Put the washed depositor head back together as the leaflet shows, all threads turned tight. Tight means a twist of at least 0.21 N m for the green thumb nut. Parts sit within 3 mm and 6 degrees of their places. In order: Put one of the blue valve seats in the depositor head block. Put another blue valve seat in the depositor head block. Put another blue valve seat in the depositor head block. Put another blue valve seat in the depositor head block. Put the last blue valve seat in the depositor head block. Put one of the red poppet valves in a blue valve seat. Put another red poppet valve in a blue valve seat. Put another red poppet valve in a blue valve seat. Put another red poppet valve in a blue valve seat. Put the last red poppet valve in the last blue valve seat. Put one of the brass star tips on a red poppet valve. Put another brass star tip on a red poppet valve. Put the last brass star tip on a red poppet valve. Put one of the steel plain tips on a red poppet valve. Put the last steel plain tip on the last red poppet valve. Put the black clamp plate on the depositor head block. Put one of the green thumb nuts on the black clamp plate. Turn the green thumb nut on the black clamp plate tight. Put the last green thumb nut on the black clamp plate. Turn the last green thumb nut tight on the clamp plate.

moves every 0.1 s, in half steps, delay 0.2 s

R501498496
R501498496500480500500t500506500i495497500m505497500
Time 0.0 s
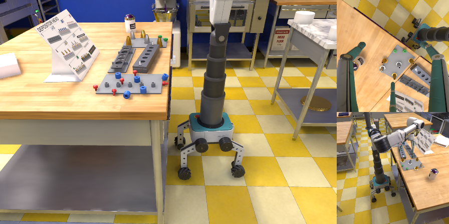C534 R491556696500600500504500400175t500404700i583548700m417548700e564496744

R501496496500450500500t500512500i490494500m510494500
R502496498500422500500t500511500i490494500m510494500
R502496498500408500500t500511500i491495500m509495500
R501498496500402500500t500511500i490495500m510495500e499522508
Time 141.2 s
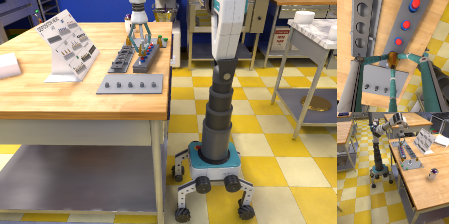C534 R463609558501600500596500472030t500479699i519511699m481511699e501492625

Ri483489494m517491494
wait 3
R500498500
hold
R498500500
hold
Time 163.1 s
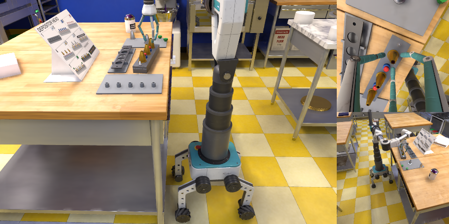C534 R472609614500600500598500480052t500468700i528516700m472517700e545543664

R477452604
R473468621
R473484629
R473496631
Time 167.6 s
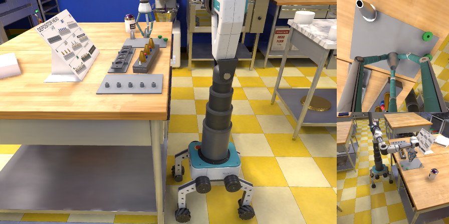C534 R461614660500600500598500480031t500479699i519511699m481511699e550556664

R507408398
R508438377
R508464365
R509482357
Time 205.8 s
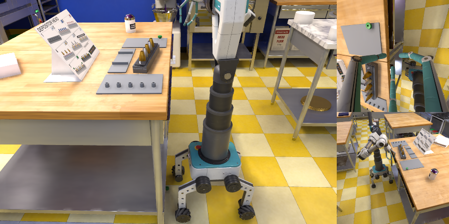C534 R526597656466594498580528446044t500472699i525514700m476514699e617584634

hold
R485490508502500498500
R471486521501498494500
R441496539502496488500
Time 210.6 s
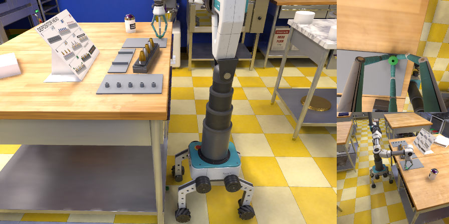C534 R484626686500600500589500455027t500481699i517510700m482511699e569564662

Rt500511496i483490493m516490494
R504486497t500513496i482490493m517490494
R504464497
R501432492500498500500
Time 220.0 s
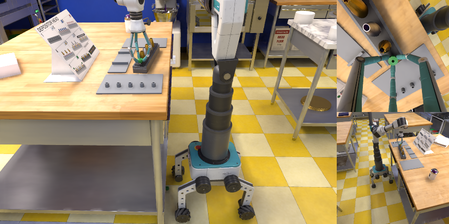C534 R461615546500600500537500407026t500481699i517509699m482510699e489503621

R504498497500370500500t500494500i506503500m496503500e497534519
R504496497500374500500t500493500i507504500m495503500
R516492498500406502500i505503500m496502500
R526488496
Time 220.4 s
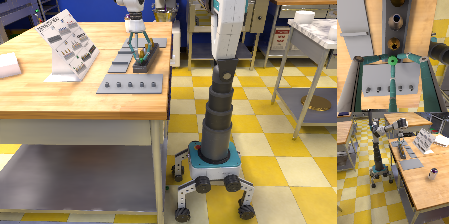C534 R461616546500600500587500450036t500476699i521512699m479513699e488507623

R526488498m499500500
hold
R510496499502498500500t500501500
Rt500503500
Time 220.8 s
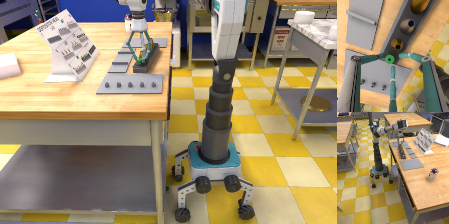C534 R464615546500600500598500480045t500470699i524514699m476514699e488508624

hold
Rt500505499
R504498499
R512498510t500506499
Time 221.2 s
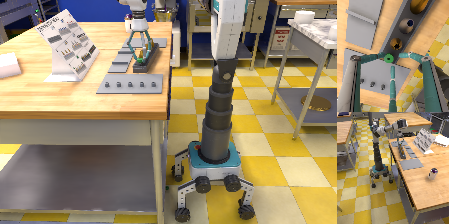C534 R464614546500600500598500481046t500468700i524514699m476514699e489507624

R519498521t500506499e519516534
R532498526t500507499e526512541
R539498518e521514533
R541498502t500507499e513502516
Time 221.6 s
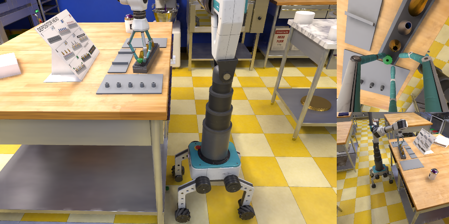C534 R466614548500600501598500481045t500469700i524514699m476514699e490508626

R538498484t500502500
R530498471t500497500
R518498461
R504498457t500497500
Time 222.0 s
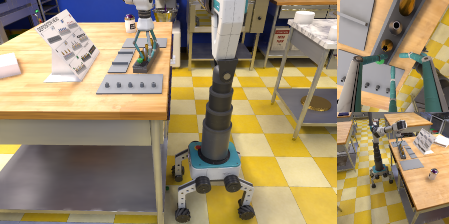C534 R472614549500600500598500481041t500476699i524514699m476514699e492508628

R489498455t500497501
R476500461t500496501
R466500473t500495501
R460500492t500493502
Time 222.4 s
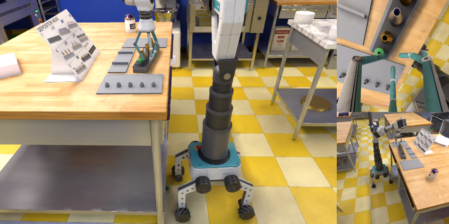C534 R472614543500600501598500480041t500475699i524514699m476514699e488506623

R461500510t500491502
R468500529t500489502e513524536
R480502543t500490502e523522547
R498502553t500490502
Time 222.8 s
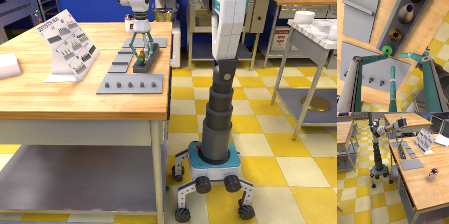C534 R467614541500600500598500481041t500476699i524514699m476514699e486506619

R514500551t500498500
R527498534t500502500
R535498519500500500500t500505499
R538498500t500506499
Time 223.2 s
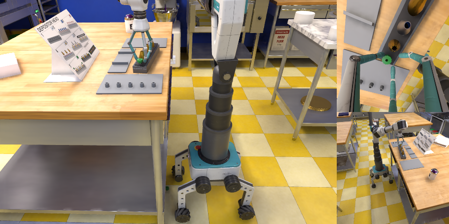C534 R466615549500600500598500481048t500465701i524514699m476514699e490509626

R538498484
R530498469
R520498459
R503498455e475498469
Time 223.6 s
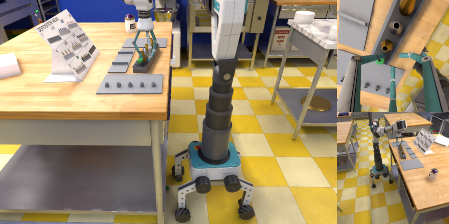C534 R472615549500600500598500481044t500471700i524514699m476514699e492508628

R489498451e473502468
R474498459e476508475
R466500475t500496501
R461500494t500494501
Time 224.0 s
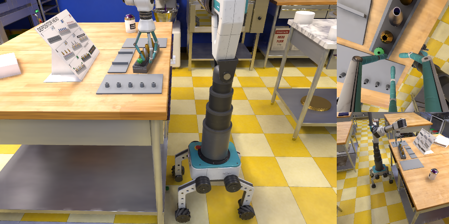C534 R472615543500600500598500481041t500475699i524514699m476514699e488506623

R461500510t500492502
R468502529t500490502
R480502543t500490502
R498502553t500491501
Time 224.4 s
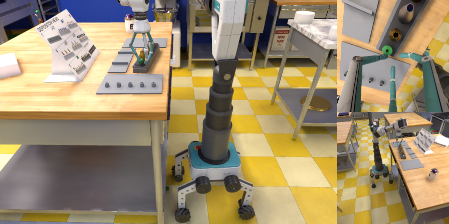C534 R467614541500600500598500481041t500476699i524514699m476514699e486507620

R516500550
R530498536t500502500
R535498519t500505499
R538498500t500505499e510504513
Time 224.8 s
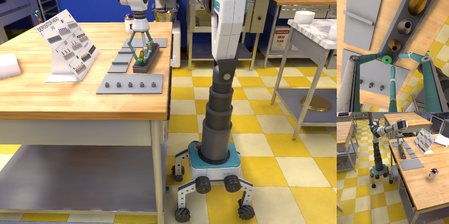C534 R466615549500600500598500481048t500465700i524514699m476514699e490508626

R536498485t500504499e500500502
R530498469t500502500e488498486
R518498461e480494473
R505498455e475496467
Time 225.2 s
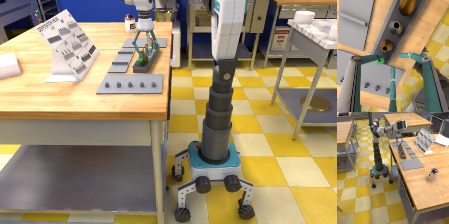C534 R472615549500600500598500481044t500471699i524514699m476514699e492508629

R489498451
R474500459t500497501
R466500473t500496501
R461500494t500493501
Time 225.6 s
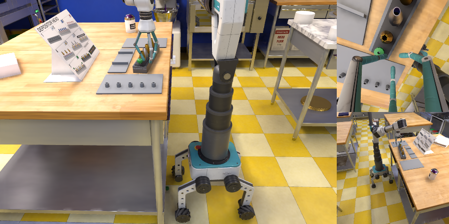C534 R472615543500600501598500481041t500475699i524514699m476514699e488507623

R461500510t500491501
R468500529t500490502
R480500541t500491502
R492500540t500492502
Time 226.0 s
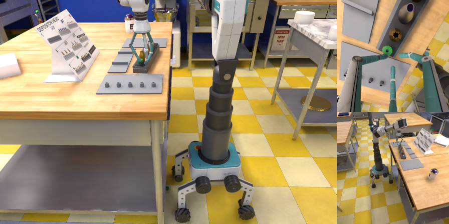C534 R467615541500600500598500481041t500475698i524514699m476514699e486507620

hold
Rt500502499
Rt500504499
Rt500505499
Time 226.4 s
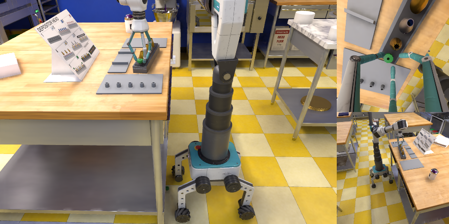C534 R465615546500600500598500481047t500466701i524514699m476514699e488508625

Rt500505499
R502498498t500505499
Rt500505499
R507498503t500506499
R515498516
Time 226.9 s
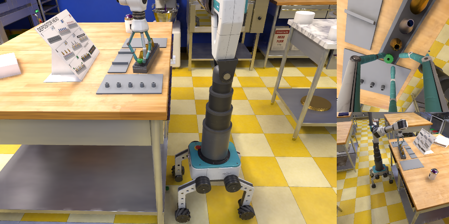C534 R464615546500600500598500481045t500469700i524514699m476514699e488508624

R526498523t500506499e523512535
R536498523t500507499e526510537
R542498512e518510526
R542498496
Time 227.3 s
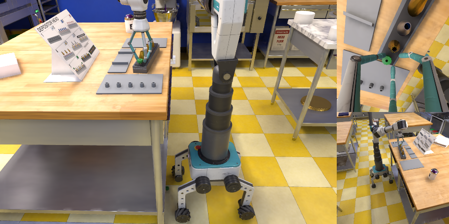C534 R466615549500600500598500481045t500470700i524514699m476514699e490508626

R535498479t500500501
R525498464t500497500
R512498458t500496500
R497498454
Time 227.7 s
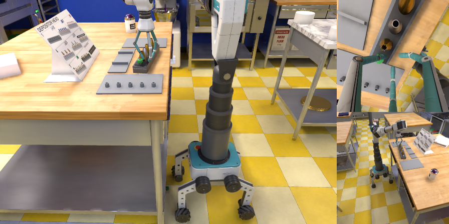C534 R472615548500600500598500481041t500475699i524514699m476514699e491508628

R482500458t500496501
R469500468t500495501
R463500483
R460500502t500492502e499514510
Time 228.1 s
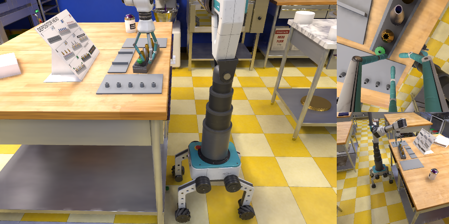C534 R472615542500600501598500481040t500476698i524514699m476514699e487506622

R464500519t500490502e508520525
R473500536t500489502
R489502548t500489502
R508502553
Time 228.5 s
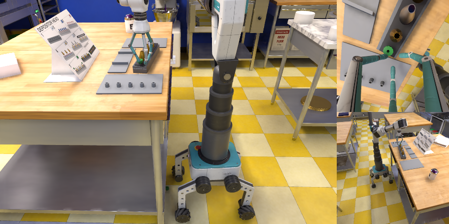C534 R466615541500600500598500481041t500475699i524514699m476514699e486507620

R523500543t500500501
R532498528t500505499
R536498509t500506499
R539498492t500505499
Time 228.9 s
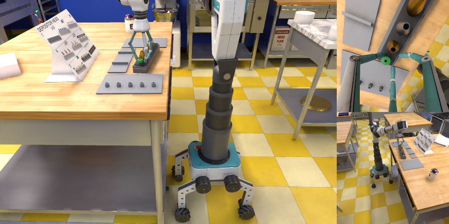C534 R467615549500600500598500481048t500465701i524514699m476514699e490509627

R535498477
R525498464e483500480
R512498458e478498471
R497498452e475500467
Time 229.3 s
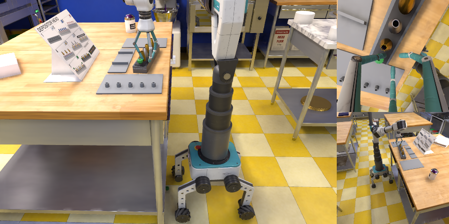C534 R472615548500600500598500481044t500471700i524514699m476514699e491508628

R481496454e475502469
R468496464e480506477
R461498484t500494501
R460500502t500492501
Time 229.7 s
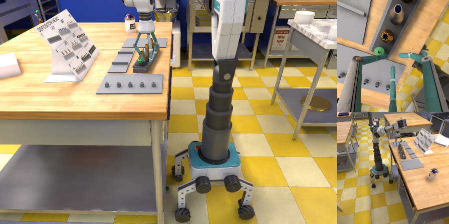C534 R472615542500600501598500481040t500476699i524514699m476514699e487507622

R464502519t500491501
R473502536t500490502
R489500548t500491502
R506500554
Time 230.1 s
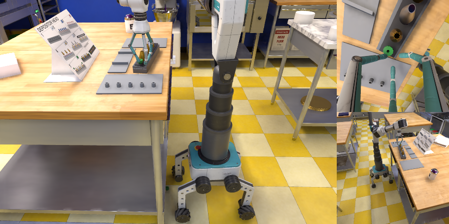C534 R466615541500600500598500481042t500473699i524514699m476514699e486508621

R523498543t500501500
R532498528t500504499
R536498509t500505499
R539498492t500504499e505502507
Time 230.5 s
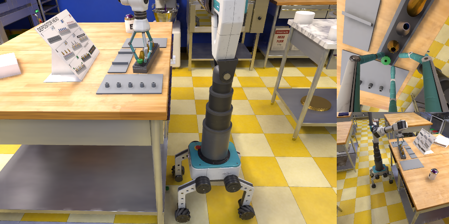C534 R467615549500600500598500481047t500466700i524514699m476514699e490509627

R533498477t500503500
R525498466
R512500458
R497500452
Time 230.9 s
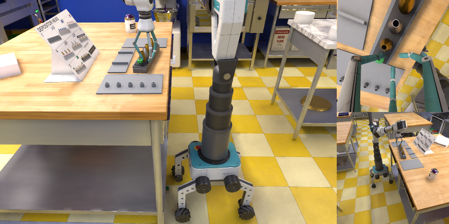C534 R472615548500600500598500481044t500471699i524514699m476514699e491508628

R490500457
R488500471t500496500
Rt500495501
Rt500493501
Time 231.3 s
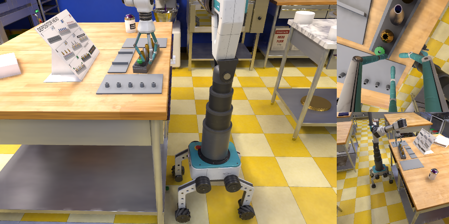C534 R472615542500600501598500481041t500476699i524514699m476514699e487507622

R497498496t500493502
Rt500492502
Rt500492502
Rt500491501
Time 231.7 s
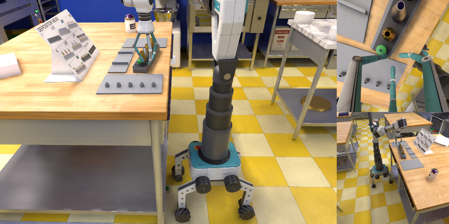C534 R472615541500600500598500481041t500475699i524514699m476514699e486507621

hold
Rt500491501
Rt500491502
Rt500490502
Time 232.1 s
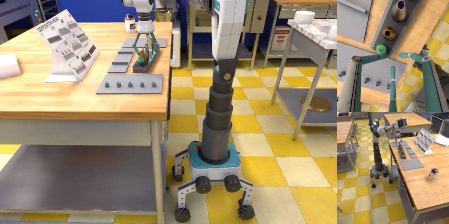C534 R472615541500600500598500481042t500474699i524514699m476514699e486507621

R494500499
R481500493t500490502
R468500489
R457500496t500489502e494514501
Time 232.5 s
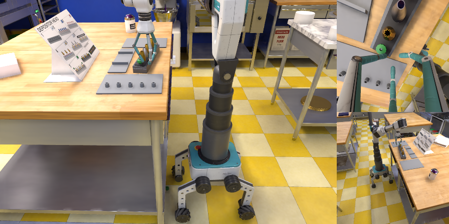C534 R472615541500600500598500481042t500473699i524514699m476514699e486507621

R454502515e502518516
R456502533t500495501e513520532
R464500542500498500500t500504499i498499500m502499500e518520538
R476500532500488500500t500508498
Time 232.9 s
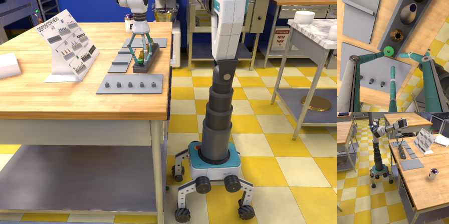C534 R465616541500600500598500481049t500463701i524514699m476514699e485508620

R488500518500480500500t500508498i496498500m504498500
R497498505500482502500t500506499i496498500m503498500
R500498498500488502500t500504500i496498500m503498500
Rt500504500i496498500m503498500
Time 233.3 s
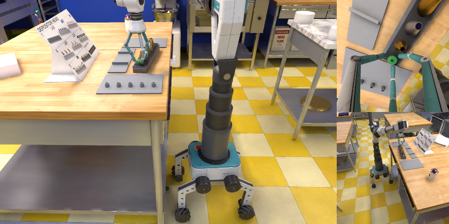C534 R462616546501600500599499487039t500471699i521512699m479513699e487510624

R502498498500508500500t500504500i496498500m503498500
R502498498500548500500t500504500i496498500m503498500
R502498498500590500500t500504500i496498500m503498500e504490497
R502498498500624500500t500504500i500501500m499500500
